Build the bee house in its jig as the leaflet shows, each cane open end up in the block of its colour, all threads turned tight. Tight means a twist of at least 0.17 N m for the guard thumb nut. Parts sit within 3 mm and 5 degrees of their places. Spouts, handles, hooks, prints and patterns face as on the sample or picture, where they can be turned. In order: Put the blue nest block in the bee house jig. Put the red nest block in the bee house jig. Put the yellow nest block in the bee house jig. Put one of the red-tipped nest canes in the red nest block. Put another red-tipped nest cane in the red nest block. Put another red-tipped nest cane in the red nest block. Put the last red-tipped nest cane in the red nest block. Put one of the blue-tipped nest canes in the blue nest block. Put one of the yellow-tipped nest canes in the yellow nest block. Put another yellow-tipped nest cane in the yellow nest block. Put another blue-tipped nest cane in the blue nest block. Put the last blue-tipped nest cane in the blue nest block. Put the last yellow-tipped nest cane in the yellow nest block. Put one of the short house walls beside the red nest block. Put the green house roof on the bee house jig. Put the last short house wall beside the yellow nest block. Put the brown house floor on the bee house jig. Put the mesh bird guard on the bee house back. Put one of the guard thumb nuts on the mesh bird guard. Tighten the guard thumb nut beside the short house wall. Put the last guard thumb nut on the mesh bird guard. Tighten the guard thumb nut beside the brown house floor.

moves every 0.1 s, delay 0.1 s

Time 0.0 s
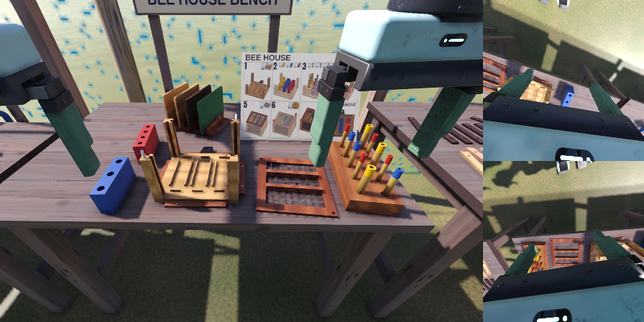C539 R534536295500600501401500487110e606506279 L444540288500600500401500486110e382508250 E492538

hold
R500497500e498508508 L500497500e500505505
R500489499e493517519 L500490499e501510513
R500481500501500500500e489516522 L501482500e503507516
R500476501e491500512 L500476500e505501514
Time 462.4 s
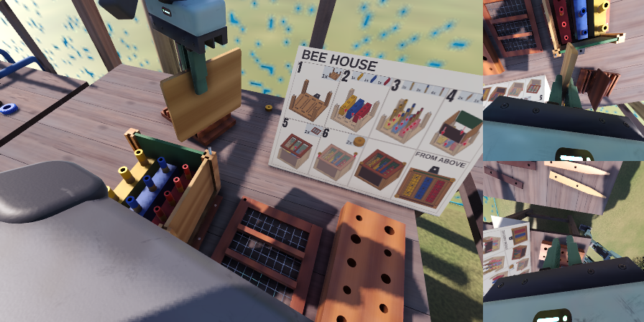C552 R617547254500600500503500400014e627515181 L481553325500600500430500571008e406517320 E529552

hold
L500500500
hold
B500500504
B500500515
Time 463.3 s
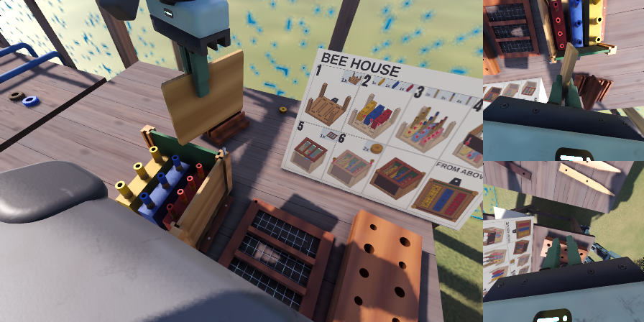C552 R617547254500600501503501400014e627515181 L482553324500600499430500571008e407516321 E529552

B500502569
B500502569
B500502565
B500501559
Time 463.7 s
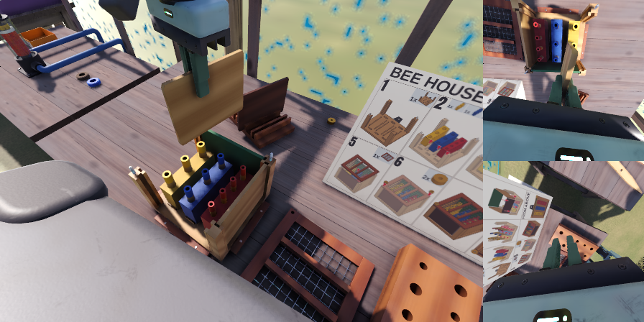C552 R617547254500600500503500400014e627515184 L482553324500600499430500571008e404517319 E529552

B500501548
B500501534
B500500518
hold
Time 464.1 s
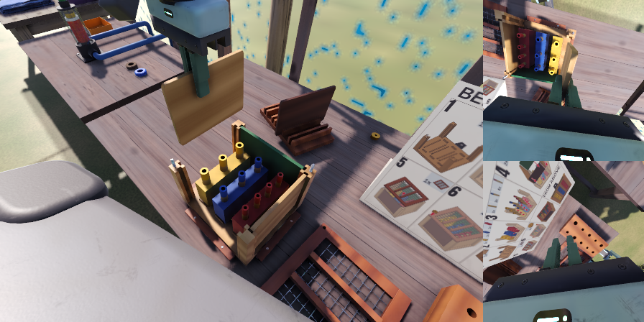C552 R617547254500600500503500400014e627515181 L482553324500600499430500571008e407517321 E529552

hold
hold
hold
hold
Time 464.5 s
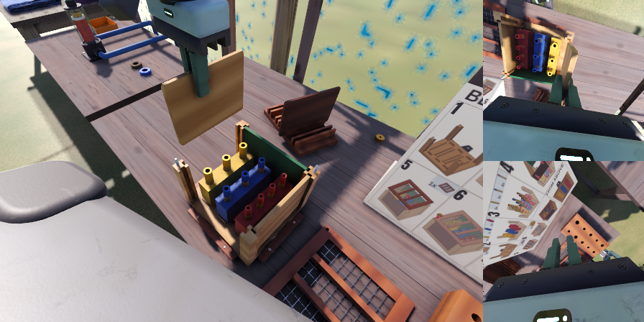C552 R617547254500600500503500400014e627515181 L482553324500600499430500571008e407517321 E529552

L500508499
L500516497
L500519498500501500500
L500517499
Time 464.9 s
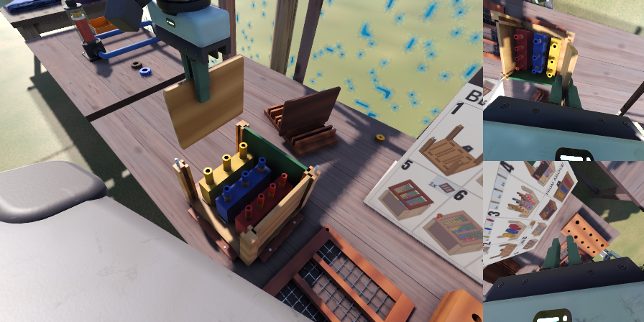C552 R617547254500600500503501400014e627515181 L482556323500600499430500571008e407518321 E529552

L500513499
L499509500
L500505500
hold
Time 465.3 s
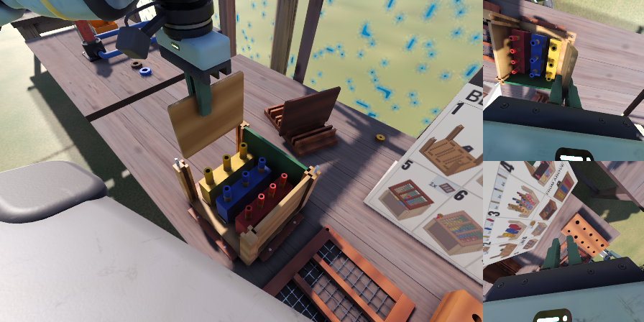C552 R617547254500600500503500400014e627515181 L481562323500600499430500572008e406521321 E529552

hold
L500500500
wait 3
L498500499500500499500
L497500498500499499500
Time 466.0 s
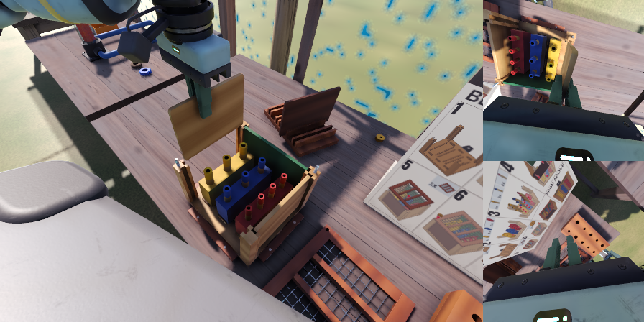C552 R617547254500600500503500400014e627515181 L481563323500600499430501572008e406521321 E529552

L497502498
L499504500
L500506500
L500507500
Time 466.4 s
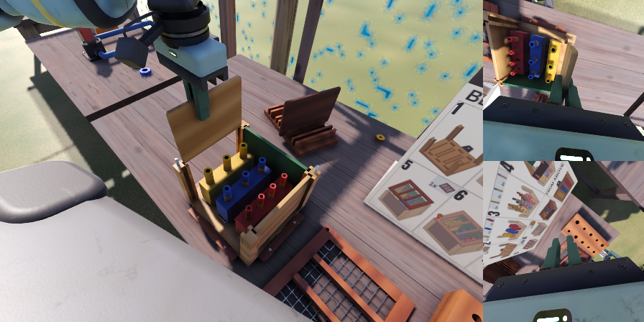C552 R617547254500600500503500400014e627515181 L481564322501600499430501571008e405522321 E529552

L500511500
L500518500
L499531499e496511501
L497541499e495515501
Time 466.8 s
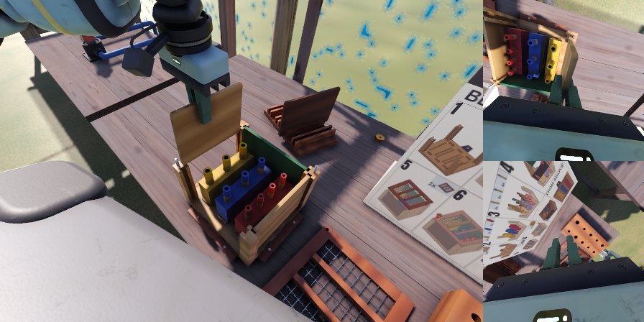C552 R617547254500600501503501400014e626515181 L481569323501600500430501571008e404524322 E529551

L496544498e495515501
L495544498500501501500
L495547498
L500501502500500500500
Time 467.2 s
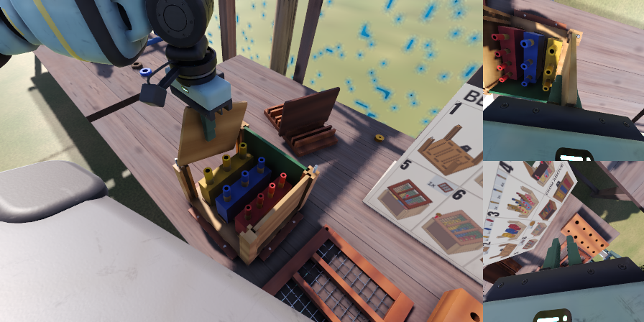C552 R618547255500600501503501400014e627515182 L482578324501600499429502571008e404528323 E529551

L500501503
L500501503500500499500
hold
hold
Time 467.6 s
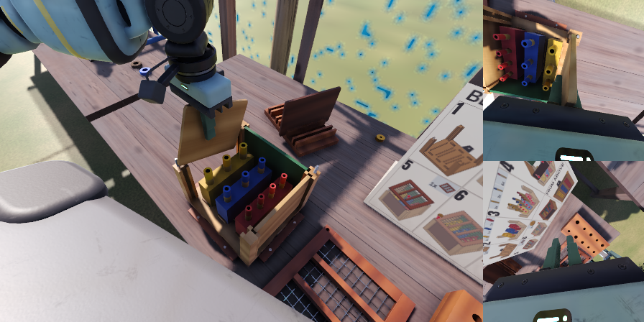C552 R618547254500600500503500400014e627515181 L482577323502600498429503570008e404527322 E529552

hold
L499493504
L498485507
L496479507
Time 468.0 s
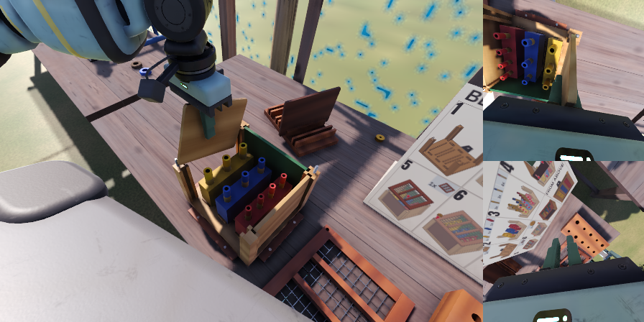C552 R617547254500600501503501400014e627515181 L482575324502600498429503570008e404527322 E529552

L494479506501501500500
L496485505504501496500
L498492504508500493500
L498496504511500490500e479500489
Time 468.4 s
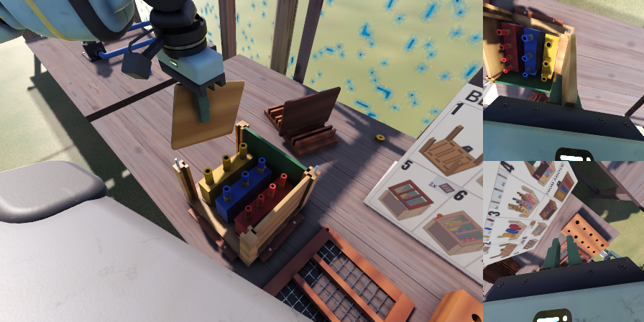C552 R618547254500600500503500400014e627515181 L480568326507600505430502571008e400525320 E529552

L497497504512500489500
L496499504512501489500
L497501504511501490500
L498502503508500492500
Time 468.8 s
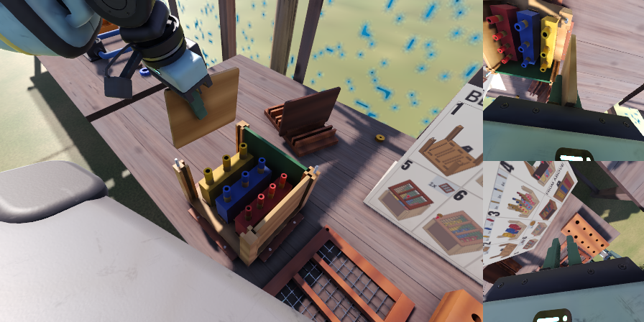C552 R618547254500600501503501400014e627515181 L479567328521596520430500572008e393527316 E529552

L498504502505500495500
L498507502
L498510502501500499500
L499507501
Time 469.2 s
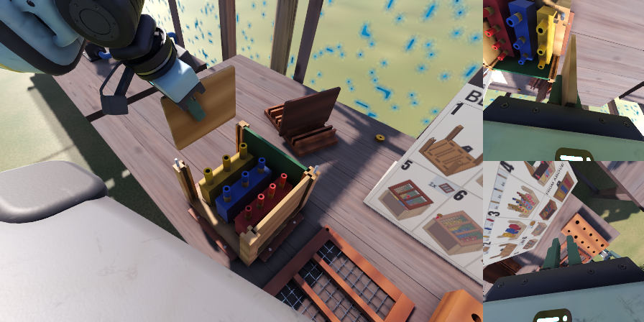C552 R618547254500600501503501400014e627515181 L478570329527593526431500572008e387530312 E529552

hold
L500500500
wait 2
L502498497
L504496493
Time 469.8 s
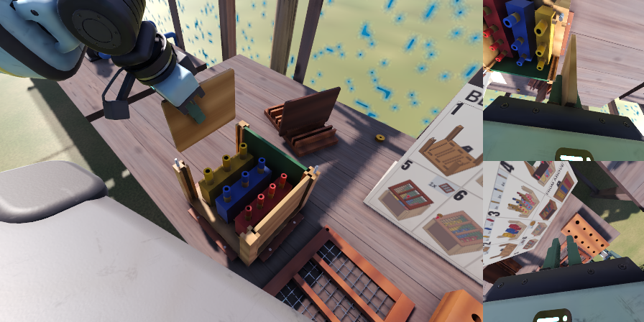C552 R618547254500600500503500400014e627515181 L478571329528592526430500572008e386531312 E529552

L505497491
L505499490
L505500489
L505499490
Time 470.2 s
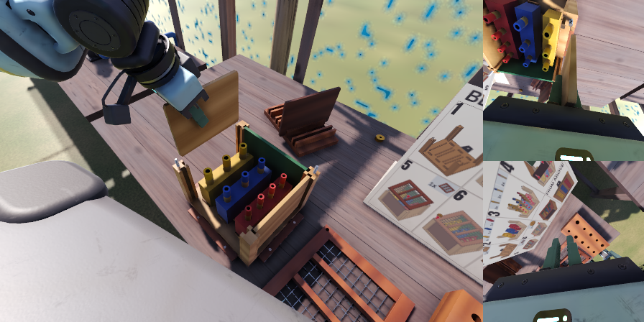C552 R618547254500600500503500400014e627515181 L480570324528592526430500572008e389529314 E529552

L503499494
L501500498
hold
hold
hold
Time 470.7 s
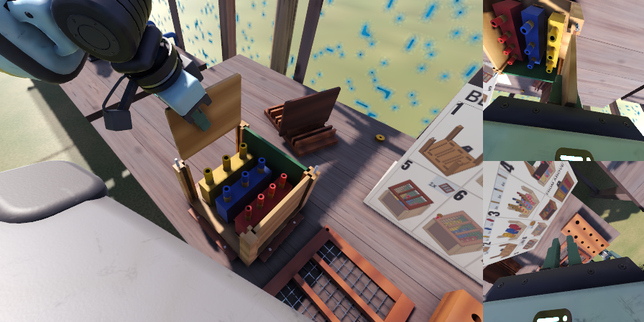C552 R618547254500600500503500400014e627515181 L481570323528592526431500572008e390529314 E529552

hold
L501502499500500499500
L501504499
L500505499
L500505500
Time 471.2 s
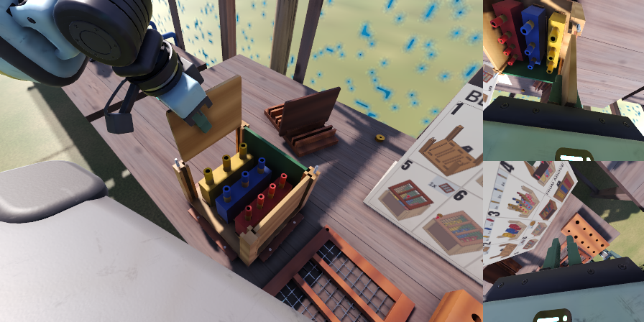C552 R618547254500600500503500400014e627515181 L481571323529592526431501572008e389530314 E529552

L500504500
L500504500
L500505500
L500499500
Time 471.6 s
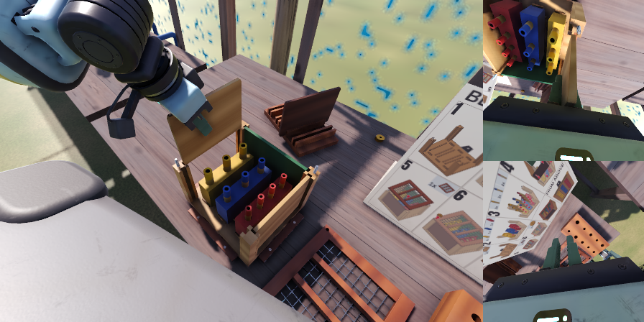C552 R618547254500600501503501400014e627515181 L481573323530592527431501572008e389531314 E529552

hold
hold
hold
hold
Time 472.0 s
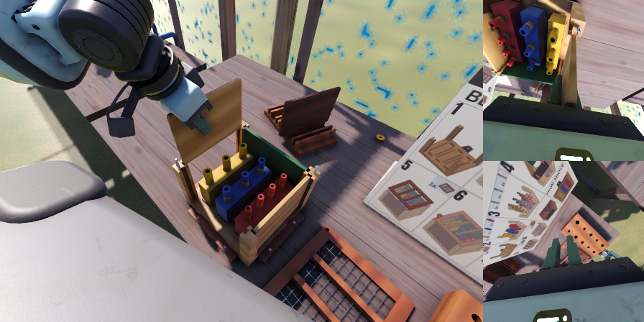C552 R618547254500600500503500400014e627515181 L481572322529592526431501572008e389530314 E529552

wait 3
L499499501
hold
L499501500
L500503500
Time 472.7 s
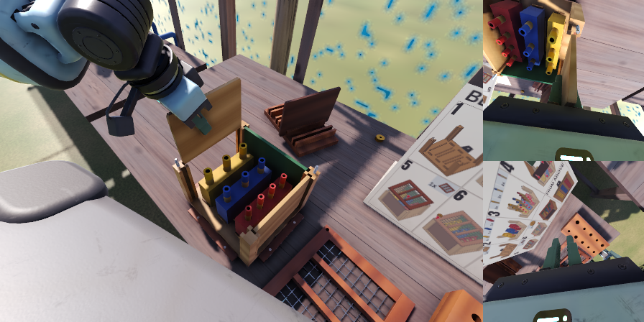C552 R618547254500600500503500400014e627515181 L481572323529592526431501572008e389530314 E529552

L500504500
L500505500
L500505500
L500503500
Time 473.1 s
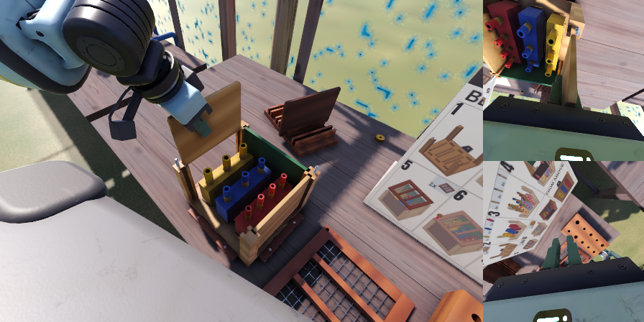C552 R618547254500600500503500400014e627515181 L481574323528592526431501572008e389531314 E529552

hold
hold
L500507500500499500507
L501516499
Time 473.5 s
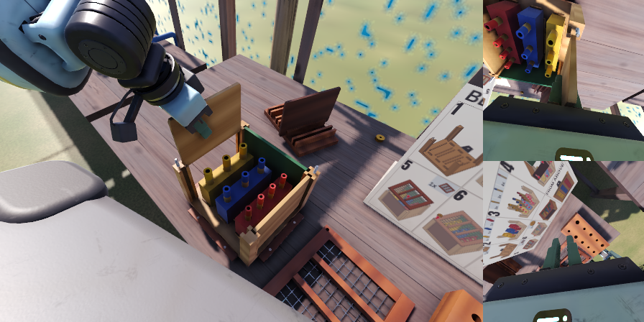C552 R618547254500600500503500400014e627515181 L481575323529592526430501572008e389531314 E529552

L500523499
L500526500
L499526500498500502500
L498526499495500505500
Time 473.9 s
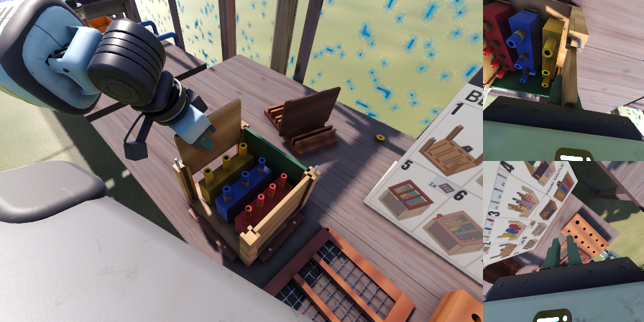C552 R618547254500600500503500400014e627515181 L481586323527593525430501571008e389536315 E529552

L498524497492500507500
L497522496490500510507e515500510
L497520496489500511500e518498511
L497517497489500511500
